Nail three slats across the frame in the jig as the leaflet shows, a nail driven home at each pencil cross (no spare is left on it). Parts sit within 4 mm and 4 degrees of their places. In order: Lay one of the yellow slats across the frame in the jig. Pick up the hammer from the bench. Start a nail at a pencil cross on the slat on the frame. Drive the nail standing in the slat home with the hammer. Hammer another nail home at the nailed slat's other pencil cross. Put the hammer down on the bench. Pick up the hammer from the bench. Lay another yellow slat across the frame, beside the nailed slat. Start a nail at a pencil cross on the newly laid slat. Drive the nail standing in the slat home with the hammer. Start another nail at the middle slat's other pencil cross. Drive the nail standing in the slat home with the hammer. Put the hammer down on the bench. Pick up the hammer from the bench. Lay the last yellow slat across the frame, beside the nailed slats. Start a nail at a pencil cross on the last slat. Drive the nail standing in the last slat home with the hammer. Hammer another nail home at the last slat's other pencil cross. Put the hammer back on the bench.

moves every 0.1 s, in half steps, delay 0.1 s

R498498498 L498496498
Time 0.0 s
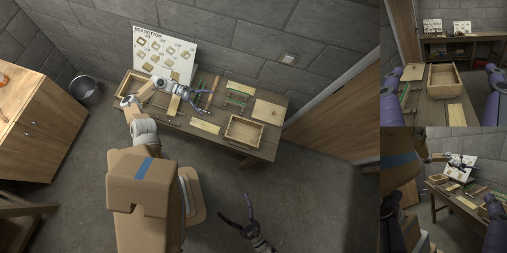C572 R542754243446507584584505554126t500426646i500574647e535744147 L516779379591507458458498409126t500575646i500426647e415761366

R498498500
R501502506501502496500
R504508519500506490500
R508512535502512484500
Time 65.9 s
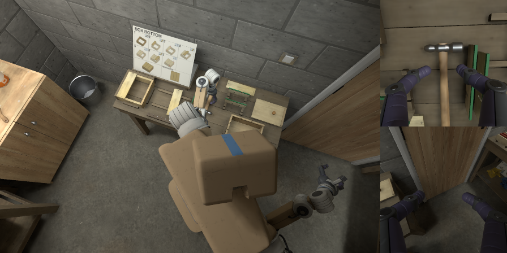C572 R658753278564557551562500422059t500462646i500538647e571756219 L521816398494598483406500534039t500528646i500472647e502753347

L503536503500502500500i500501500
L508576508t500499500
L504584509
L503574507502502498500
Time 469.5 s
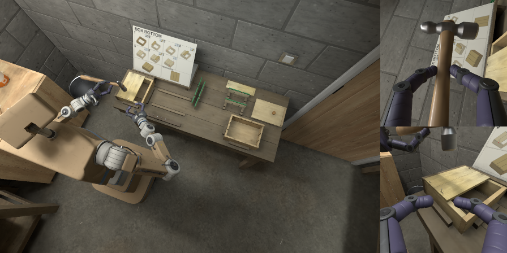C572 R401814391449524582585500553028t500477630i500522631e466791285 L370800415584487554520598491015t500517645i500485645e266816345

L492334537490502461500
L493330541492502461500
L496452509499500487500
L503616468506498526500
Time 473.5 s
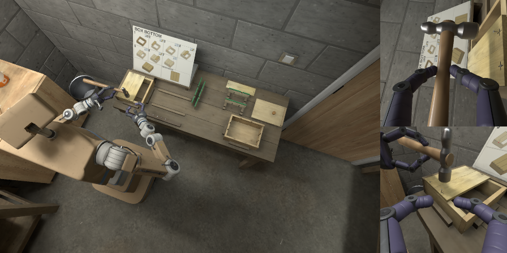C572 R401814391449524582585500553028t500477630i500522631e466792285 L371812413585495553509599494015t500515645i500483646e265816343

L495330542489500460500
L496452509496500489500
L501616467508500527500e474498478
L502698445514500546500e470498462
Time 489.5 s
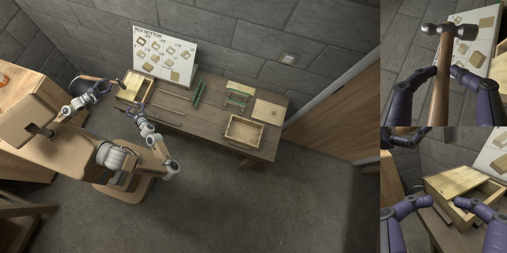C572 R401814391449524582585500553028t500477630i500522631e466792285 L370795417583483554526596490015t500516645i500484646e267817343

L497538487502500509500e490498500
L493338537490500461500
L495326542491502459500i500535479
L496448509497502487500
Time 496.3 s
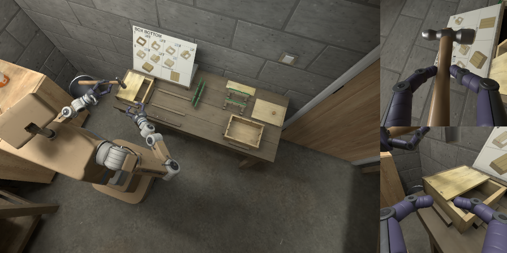C572 R401814392449524582585500553028t500477630i500522631e466792285 L369792417582478554531595492015t500516645i500484646e268817344

L499542485502500511500
L491334539493500459500
L491328541493502459500t500471485i500534479
L493428515i500536477
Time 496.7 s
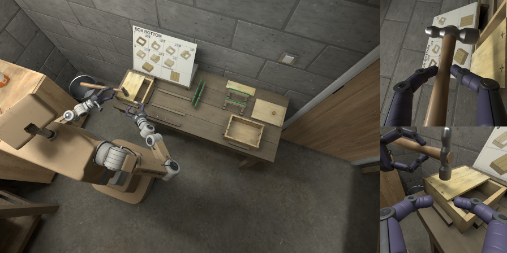C572 R401814391449524582585499553028t500477630i500522631e466792285 L370799415583482554525596493016t500517645i500485646e268817342

L496486499501500496500
hold
L498496498501500496500
hold
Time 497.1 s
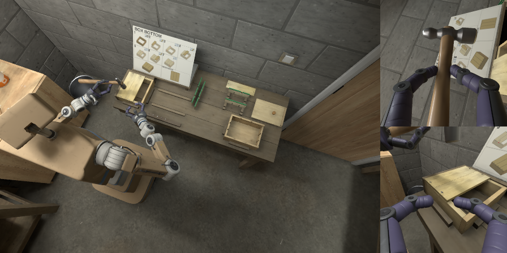C572 R401814391449524582585500553028t500477630i500522631e466792285 L369790417582477553532594492015t500517645i500485646e269817344

hold
L494496488506498499500
L491496477512498501500
L492496482
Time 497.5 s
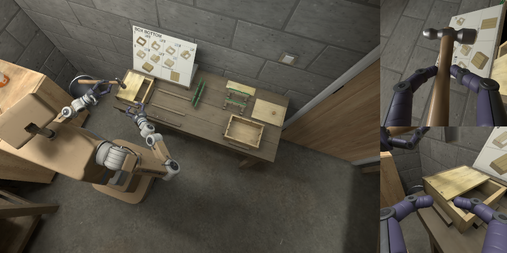C572 R401814391449524582585500553028t500477630i500522631e466792285 L369791416581476553532594493015t500517645i500485646e268817343

L498516489503500505500
L509624469501500531500
L515698452501500549500
L501542486500500510500
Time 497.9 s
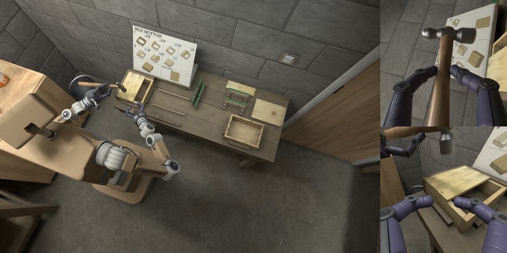C572 R401814391449524582585500553028t500477630i500522631e466791285 L369802412583482553522597497015t500517645i500485645e266816340

L486338536499500461500
L485332540499500459500i500535479
L492450508501500488500
L507616469502500529500
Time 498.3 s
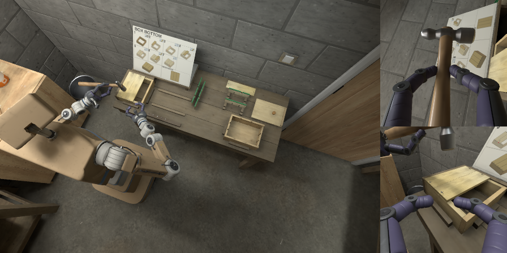C572 R401814392449524582585500553028t500477630i500522631e466791285 L368792414581476553530595497015t500517645i500485645e268816342

L514696448501500548500
L501538488500500508500
L485334538499500461500t500474487i500538477
L485334540499500461500
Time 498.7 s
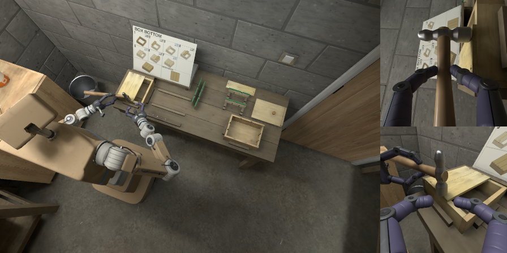C572 R401814391449524582585499553028t500477630i500522631e466792285 L370812409584488553515599498015t500517645i500485645e266816338

L494450509499500487500
L507614469502500527500
L514696448503500548500
L499542485502500511500
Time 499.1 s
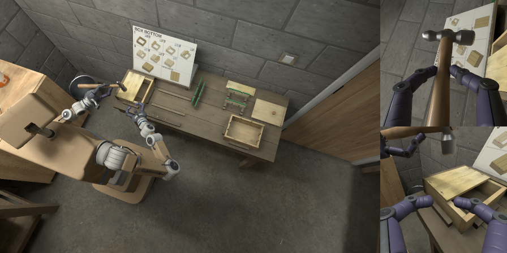C572 R401814391449524582585500553028t500477630i500522631e466792285 L370809410584487553517599497015t500517645i500485645e266816337

L485336538499500461500
L485334540499502461500t500471485i500534480
L493446511499500485500i500536478
L507616469500500527500
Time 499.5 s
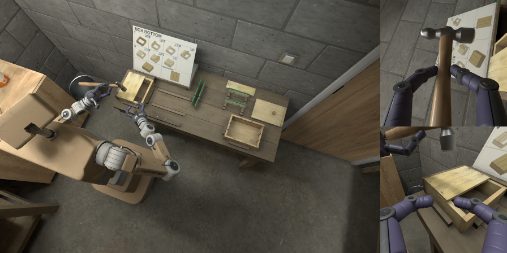C572 R401814392449524582585500553028t500477630i500522631e466792285 L368792414582476553530595497015t500517646i500485645e268817341

L514696448503500548500
L499538487502500509500
L485334538499500461500
L487330540499500461500
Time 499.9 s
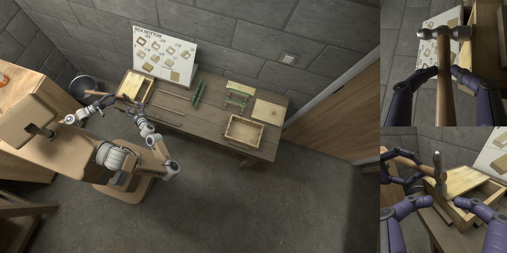C572 R401814391449524582585499553028t500477630i500522631e466792285 L370812409584489553515599498015t500517646i500485645e266816337

L494454507499500487500
L507616469500500527500
L514696450503500548500
L499536487502500509500
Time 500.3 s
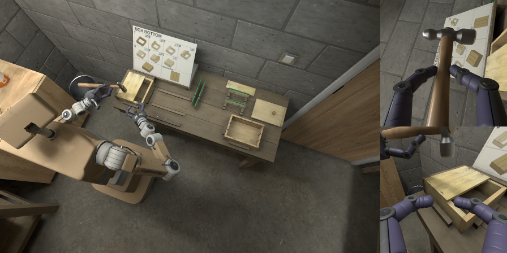C572 R401814391449524582585500553028t500477630i500522631e466792285 L369803411583483553522598497015t500517645i500485646e267816339

L485338538499500461500
L485332540499500461500
L491428512500502482500
L496486499
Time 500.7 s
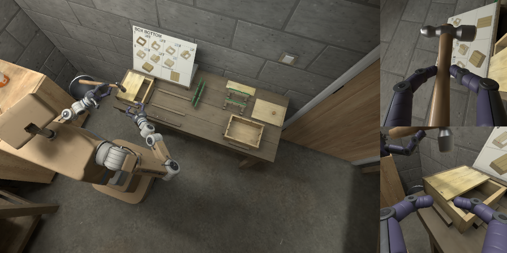C572 R401814392449524582585500553028t500477630i500522631e466792285 L368792414581476553530595497015t500517645i500485646e268817341

hold
hold
hold
L502496509493500496500
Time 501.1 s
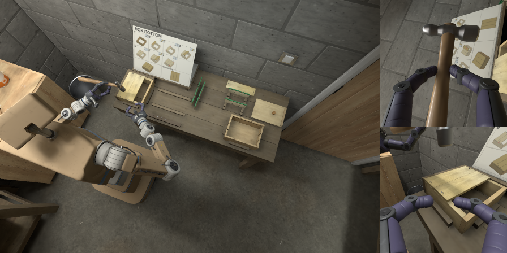C572 R401814391449524582585500553028t500477630i500522631e466792285 L368791414581475552531595497015t500517645i500484646e268817341

L506496518487500493500
L505496513
L500520500497500503500
L503626470505500532500
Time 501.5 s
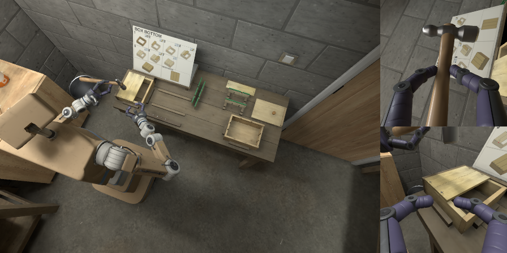C572 R401814391449524582585500553028t500477630i500522631e466792285 L369791417581476554534594492015t500517645i500484646e270817342

L508698448509500549500
L499538485502500509500
L492338537492502461500e515502534
L491326541493502459500e518502539
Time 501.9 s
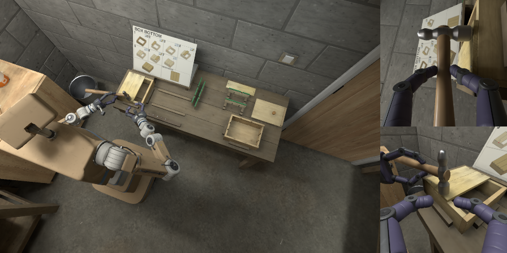C572 R401814391449524582585499553028t500477630i500522631e466792285 L370813411584489553516599495015t500517645i500485646e267817339

L494448509499500487500
L503616468504500528500
L506696446508500547500
L499540487502500509500
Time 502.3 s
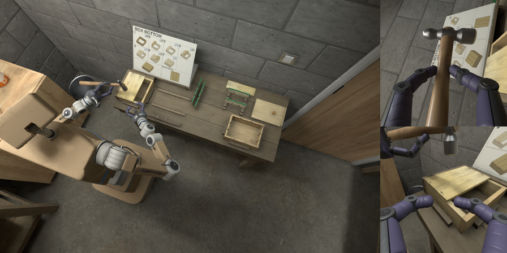C572 R401814391449524582585500553028t500477630i500522631e466792285 L370803414583484553524597493015t500516645i500485646e268817341

L491336539495500460500
L491332539495500460500
L494452507498500489500
L503616470504500528500
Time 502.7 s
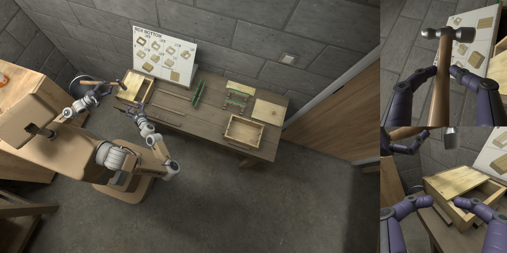C572 R401814392449524582585500553028t500477630i500522631e466792285 L369792417581477553532594492015t500516645i500484646e270817343

L506698448510500547500
L499542485502500511500
L491334539492500461500
L491328541493500459500
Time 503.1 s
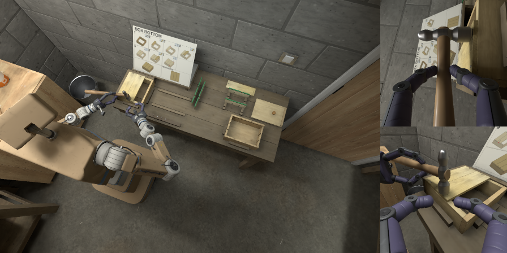C572 R401814391449524582585499553028t500477630i500522631e466792285 L370806413583486553521598493016t500516645i500484646e269817341

L493432513t500474487i500538476
L496486499501500494500
hold
hold
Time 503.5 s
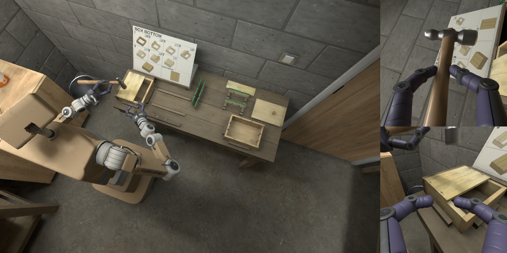C572 R401814391449524582585500553028t500477630i500522631e466792285 L369791417581476554533594491015t500516645i500484646e270817343

hold
R535496479502508500500t500505500i500495500
R571494459504516501500
R586494448506518501500t500505500i500495500
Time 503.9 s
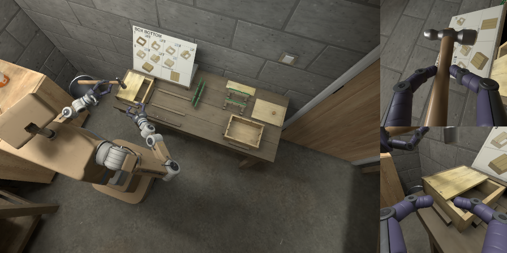C572 R404814390450524583586500551027t500478630i500522631e467790283 L369791417581476554534594492015t500516645i500484646e270817343

R585494452505518503500t500503500i500496500
R587494452506520501500t500502500
R584494454506520501500t500499499i500497499
R583494451506520501500t500501500i500499500e521432480
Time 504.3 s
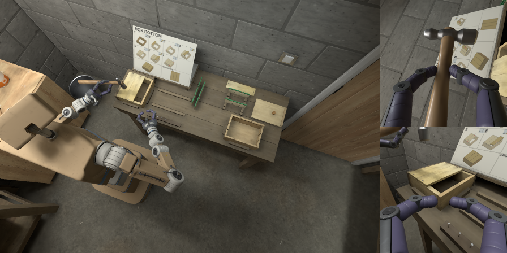C572 R424813379462520590592499539016t500483630i500516631e472776270 L369791417581476553534594492015t500516645i500484646e270817343

R583494451506520501500t500501499i500496498e519434488
R587496450506522501500t500499500i500499500
R582504455506520501500t500501500i500501500
R565526468506516501500i500502501
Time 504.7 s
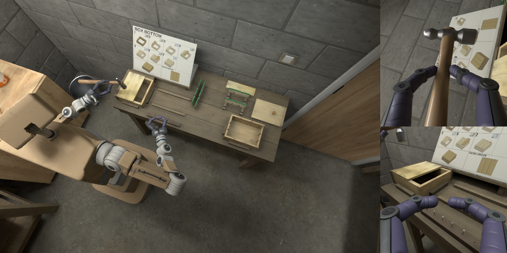C572 R443813369475517595597499526013t500484630i500513630e477761266 L369791417581476553534594492015t500516645i500484646e270817343

R545548482504512501500
R521562497
R503566505
R496568509
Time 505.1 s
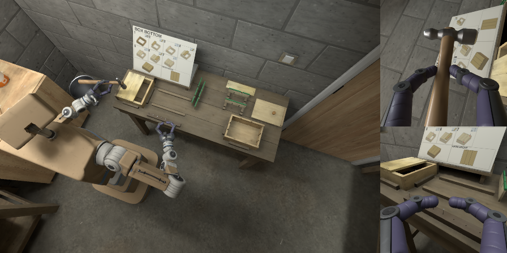C572 R454824365482514597598500518014t500485630i500515631e472771263 L369791417581476553533594492015t500516645i500484646e270817343

R496562509
R497536505
hold
R498500498
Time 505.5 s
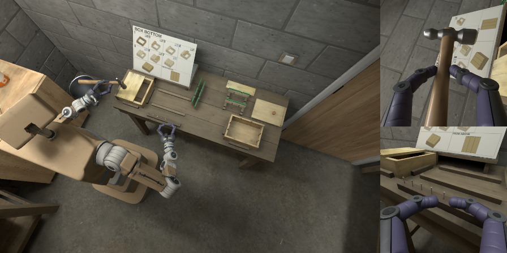C572 R453835367483514598598500518014t500485630i500515631e467780264 L369791417581476554533594492015t500516645i500484646e270817343

hold
hold
hold
R495502511
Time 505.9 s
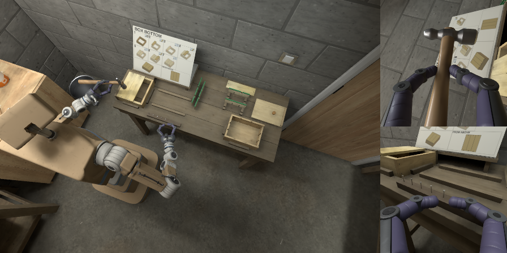C572 R453835367483514597598500518014t500485630i500515631e467780264 L369791417581476553534594492015t500516645i500484646e270817343

R495510523
R496510528
R495508523
R494504519
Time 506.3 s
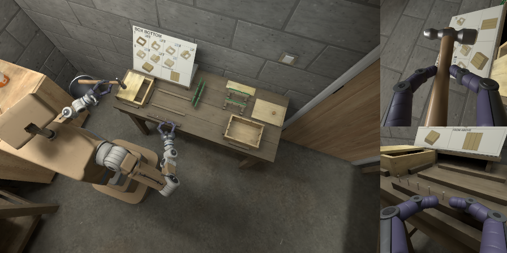C572 R453837372483514597598500517014t500485630i500515631e466783266 L369791417581476554533594492015t500516645i500484646e270817343

R494502517
R494502515
R494500515
R496498509
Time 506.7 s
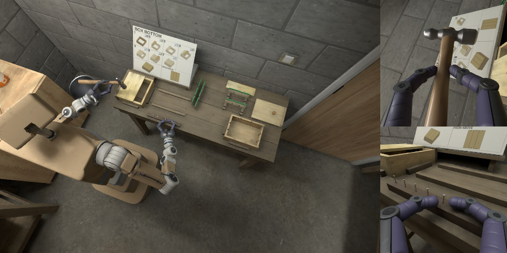C572 R452839376483514597598500517014t500485630i500515631e465787269 L369791417581476554534594492015t500516645i500484646e270817343

hold
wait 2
R498498498
R499498496
hold
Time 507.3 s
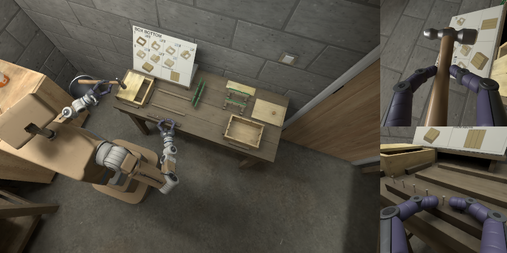C572 R452839377483514597598500517014t500485630i500515631e465787269 L369791417581476553534594492015t500516645i500484646e270817343

hold
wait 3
R496496499
hold
hold
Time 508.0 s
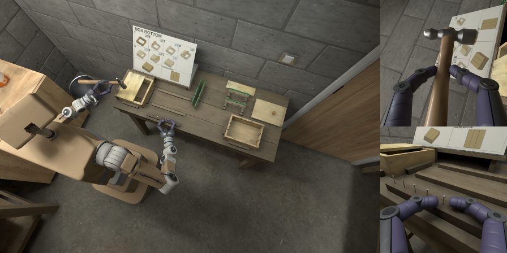C572 R452839376483514597598500518014t500485630i500515631e465787269 L369791417581476553534594492015t500516645i500484646e270817343

hold
Rt500505500i500495500
hold
R498496500i500495500
Rt500504500i500495500
Ri500495500
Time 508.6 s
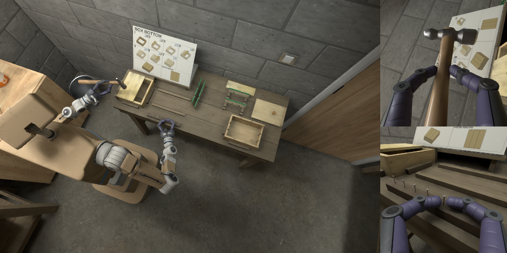C572 R452839376483514597598500517005t500489630i500511631e465787269 L369791417581476553534594492015t500516645i500484646e270817343

Rt500503500i500495500
Rt500504500i500496500
Rt500500499i500498498
Rt500503498i500494497
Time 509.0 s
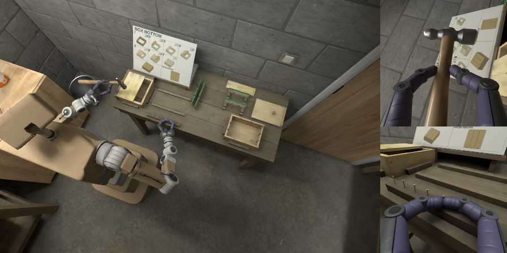C572 R452839376483514597598500517000t500492630i500506631e465787269 L369791417581476553534594492015t500516645i500484646e270817343

hold
Rt500504498i500494497
Ri500493496
hold
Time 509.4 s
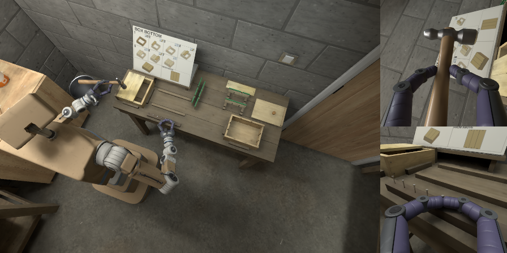C572 R452839376483514597598500517000t500493630i500505631e465787269 L369791417581476553534594492015t500516645i500484646e270817343

Rt500502499i500497498
Rt500499500i500501500
Rt500494500i500507500
hold
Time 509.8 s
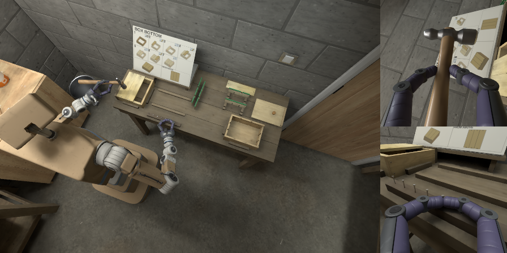C572 R452839376483514597598500518000t500493630i500506631e465787269 L369791417581476553534594492015t500516645i500484646e270817343

hold
Li500538475
hold
hold
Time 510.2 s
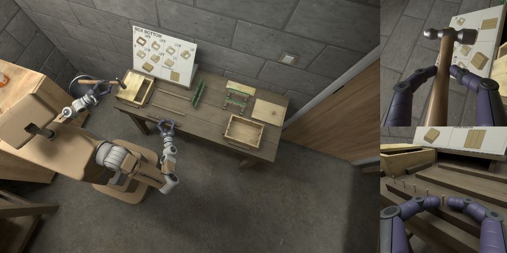C572 R452839376483514597598500517009t500487630i500512631e465787269 L369791417581476553534594492015t500516645i500484646e270817343

hold
hold
R498498500
R498498502
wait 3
Rt500506500i500495500
hold
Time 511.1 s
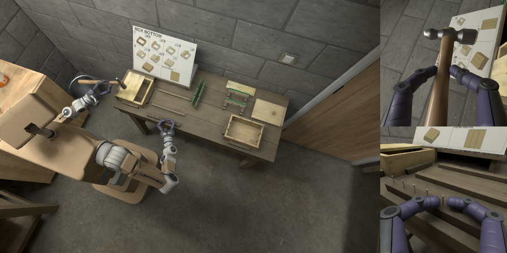C572 R452839377483514597598500518009t500487630i500512631e465787269 L369791417581476553534594492015t500516645i500484646e270817343

Ri500495500
Rt500504500i500495500
Rt500500499i500498499
Rt500502498i500495496
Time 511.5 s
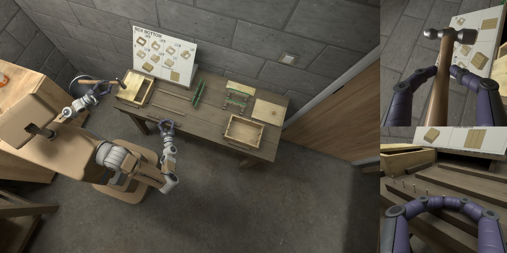C572 R452839377483514597598500518000t500493630i500507631e465787269 L369791417581476553534594492015t500516645i500484646e270817343

Ri500496497
Rt500502499i500496498
hold
R497488497
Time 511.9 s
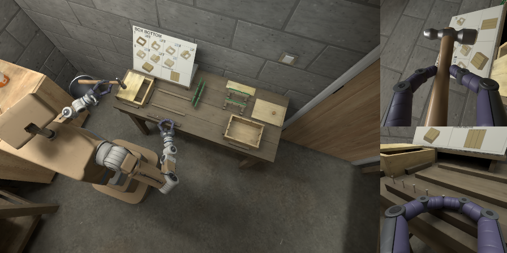C572 R452839377483514597598500517000t500493629i500506630e465787269 L369791417581476553534594492015t500516645i500484646e270817343

R496474499
R492460506t500503499i500496498
R484446523
R474436541
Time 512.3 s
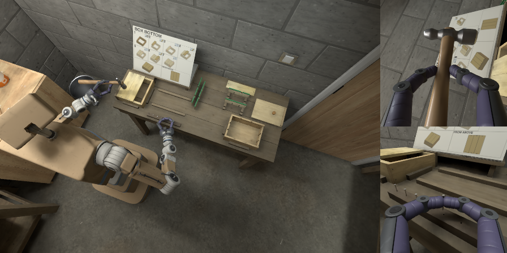C572 R451833378483515597598500517000t500493630i500506630e466784268 L369791417581476553534594492015t500516645i500484646e270817343

R464428557
R456436568502498500500
R450448575502494500500
R449466581504490501500e494534564
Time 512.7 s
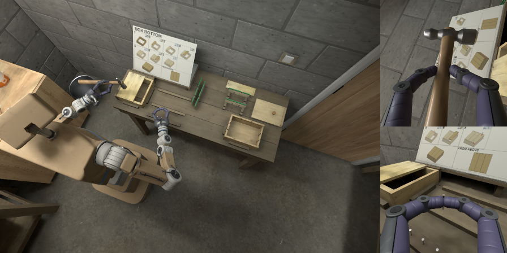C572 R443820391482514597598500518000t500494630i500506631e468784273 L369791417581476554534594492015t500516645i500484646e270817343

R448484584504484501500e487540575
R450496585503482503500e479540581
R450500585503482503500e474534584
R448502583506482501500e472526588
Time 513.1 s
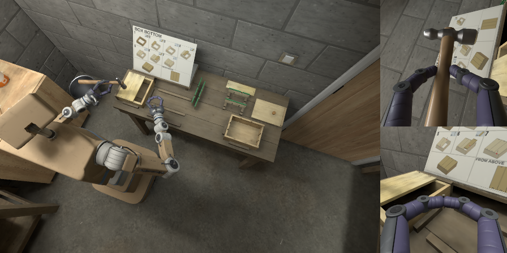C572 R432817410471510595596500529000t500494630i500506631e465793288 L369791417581476554533594492015t500516645i500484646e270817343

R448502583506484501500
R448500583504484501500
R448498583502482502500
R448498584503482503500
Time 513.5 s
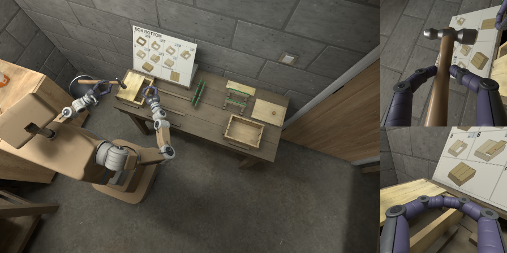C572 R421818429459506591591500541000t500494630i500506631e458798307 L369791417581476554534594492015t500516645i500484646e270817343

R450500583504484501500
R453500580504486501500
R456500576504486501500
R461500563502488500500
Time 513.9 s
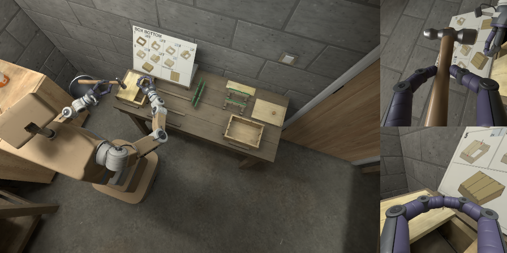C572 R410818447448501585585500552000t500494630i500506631e447795330 L369791417581476554534594492015t500516645i500484646e270817342

R478498534500494500500
L498496498
R503498497
hold
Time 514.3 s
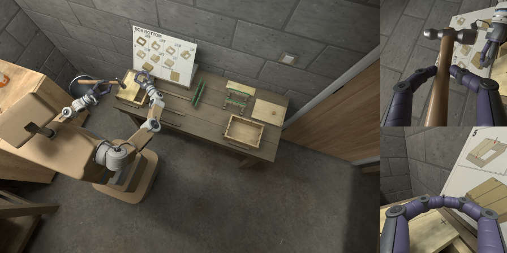C572 R405818454444501583583500556000t500494630i500506631e437789344 L369791417581476554534594492015t500516645i500484646e270817342

hold
hold
hold
hold
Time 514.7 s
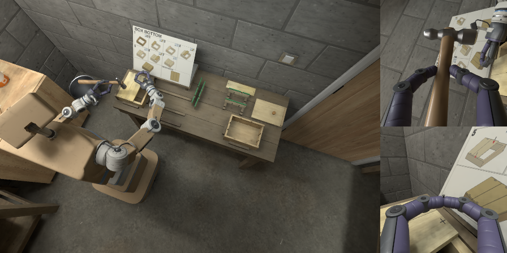C572 R406818454444501583583500556000t500494630i500506631e437789343 L369791417581476554534594492015t500516645i500484646e270817343

R501496494
hold
hold
R499498496 L500490498
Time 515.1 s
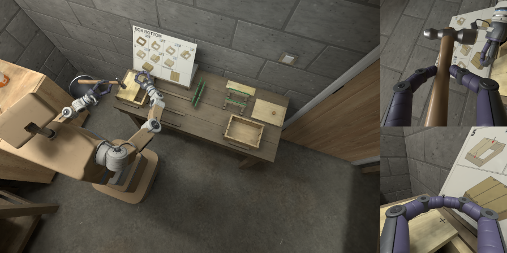C572 R406818454444501583583500556000t500494630i500506631e438789343 L369791417581476553534594492015t500516645i500484646e270817343

R499506496 L500456500
R499512494498500498500 L505426505500500500500
R499514494 L522432530503496503500
R499514496 L540462556507494506500
